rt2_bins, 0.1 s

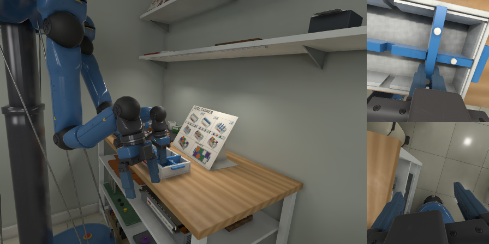R 309 -488 925, 20 -24 -95, -76 -65 0, 94. L 448 -144 853, 14 4 -99, 27 -96 0, 13. Base. Camera 222 -1027 1232, 33 92 -20, 94 -33 6

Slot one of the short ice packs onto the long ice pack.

0 128 128 128 128 128 128 0 128 128 126 128 128 128 254 128 128 128
